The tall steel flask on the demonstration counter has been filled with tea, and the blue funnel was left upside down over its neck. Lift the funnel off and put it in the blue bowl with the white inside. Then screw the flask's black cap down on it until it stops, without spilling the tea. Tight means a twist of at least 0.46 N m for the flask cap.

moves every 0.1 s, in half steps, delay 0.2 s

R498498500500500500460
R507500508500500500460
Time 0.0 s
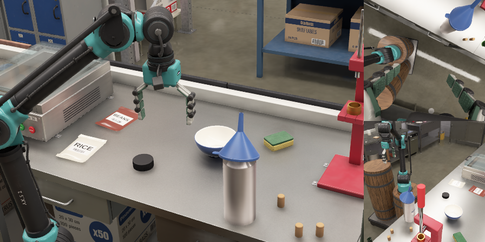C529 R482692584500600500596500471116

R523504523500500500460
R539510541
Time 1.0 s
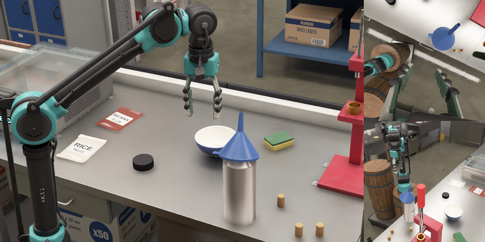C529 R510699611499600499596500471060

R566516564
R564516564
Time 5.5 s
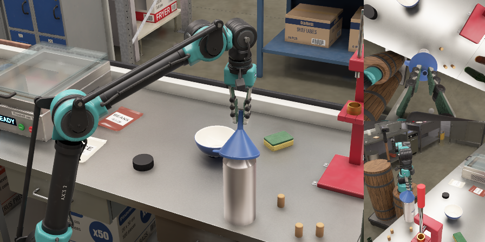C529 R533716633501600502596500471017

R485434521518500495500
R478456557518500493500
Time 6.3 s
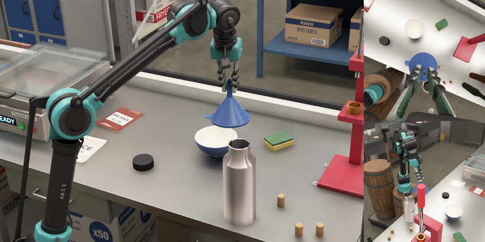C529 R525707662506596526596502471017

R495558582507502518500
R497562578507502518500
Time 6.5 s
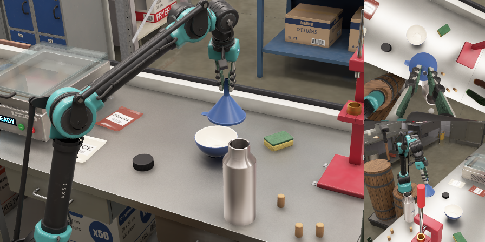C529 R525711669502596527595507470017

R497562578505502518500
R497562578505502518500
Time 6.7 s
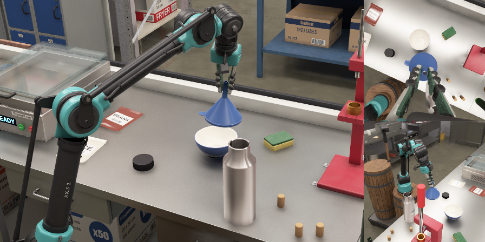C529 R525718678496595530594514469017

R497564576505504518500
R497562576505504516500
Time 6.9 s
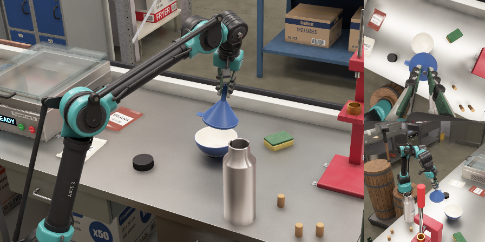C529 R525726687489594531593521469017

R497562576505502516500
R497562576507502518500
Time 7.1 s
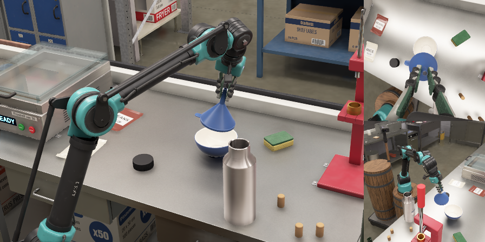C529 R525733695484593533591528468017

R499560572505502516500
R500554566505502514500
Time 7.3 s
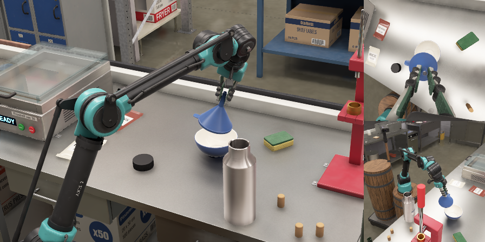C529 R525741704477591535588535468017

R497540552503502512500
R498526534503502508500
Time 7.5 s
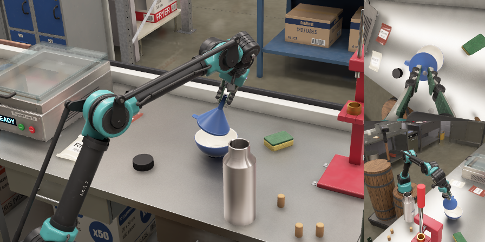C529 R525747712472589537586540468017

R497510516
hold
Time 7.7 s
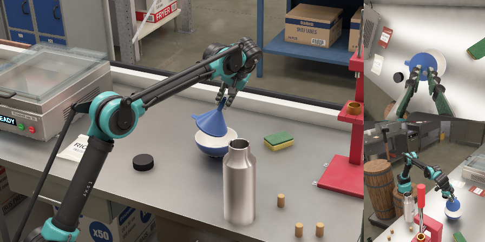C529 R525751716469587538584543468017

R498496498500500500500
R498496498
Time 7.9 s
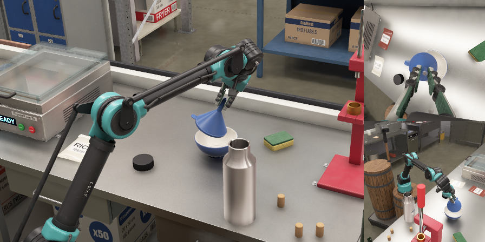C529 R525751717469587538584544468017

R498498498
R498514498
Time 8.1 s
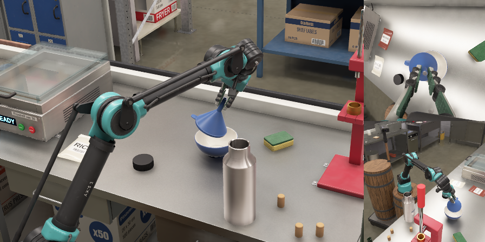C529 R525751717469587538584544468017

R498532498502502500500
R498542496504502500500
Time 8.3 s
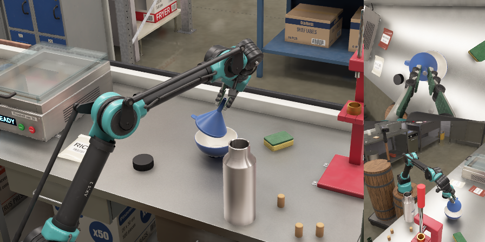C529 R525753717469587538584544468017

R498544496504502500500
R498542496
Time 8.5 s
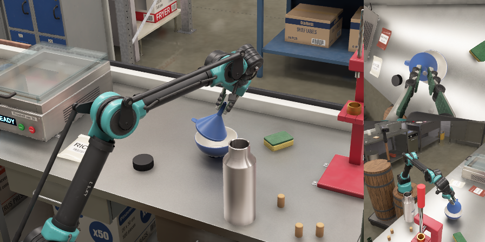C529 R525758716469586540583545468017

R498538498502500500500
R498528498
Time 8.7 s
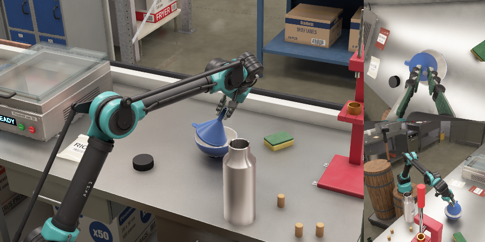C529 R525763716469586541583545467017

R498516498500500500527
R498506498
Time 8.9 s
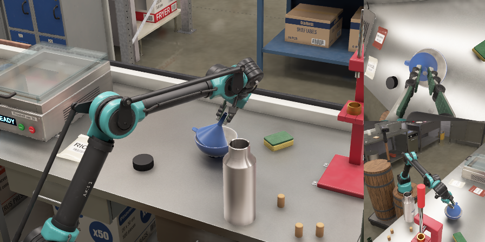C529 R525767716469585542583546468017

hold
hold
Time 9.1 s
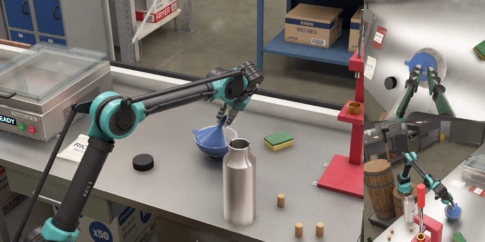C529 R525768716469586541583546468017

hold
R496496500
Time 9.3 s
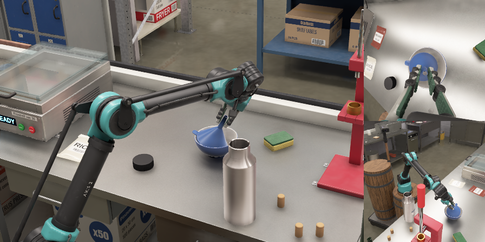C529 R525769716469586541583546468027

hold
hold
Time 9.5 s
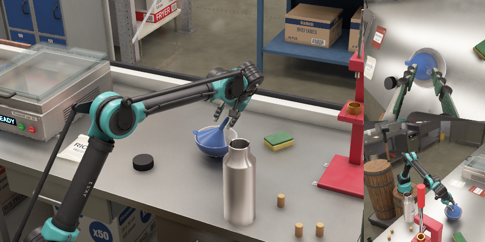C529 R525769716469586541583546468044

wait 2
R506476492
R513454483500500498540
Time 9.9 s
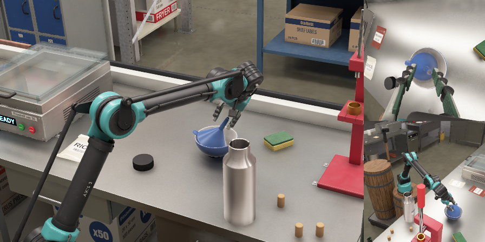C529 R525769716469586541583546468044

R506436472500498498540
R488428465498494496540
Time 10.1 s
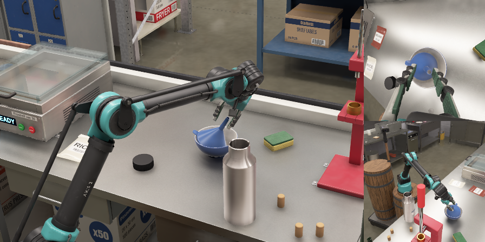C529 R526765715469586541583545468044

R454440461495488492540
R422458459493482488540
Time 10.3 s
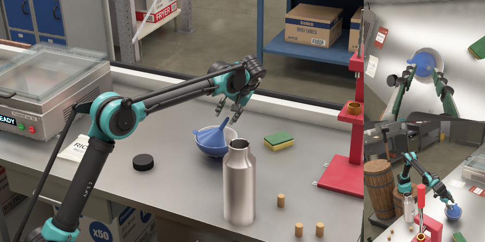C529 R527758712469586541584545469046

R408468460491480485539
R406472462491480485500
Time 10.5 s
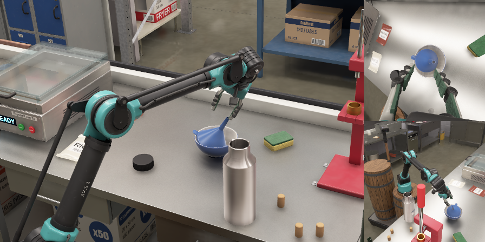C529 R520753708471588537587541472068

R404484468489478485500
R401498474489478485500
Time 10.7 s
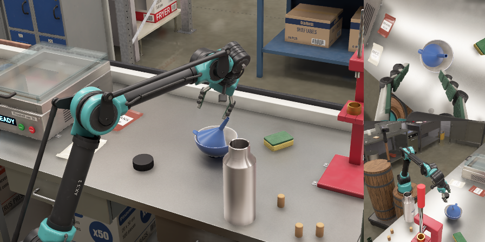C529 R510750703473591532591534478095

R403516486489476485500
R406530494489476485500
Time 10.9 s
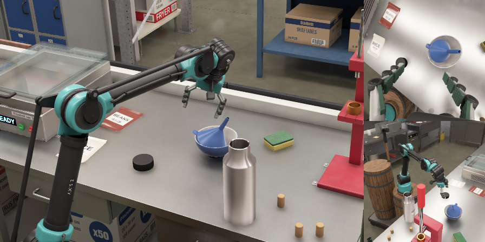C529 R500749700476594526595528485100

R412546504491478487500
R419556513491480487500
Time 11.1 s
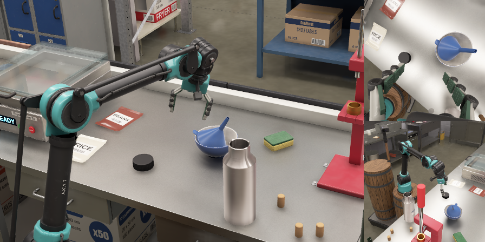C529 R489752699480596520597522492100

R423560517491480487500
R423560515491480487500
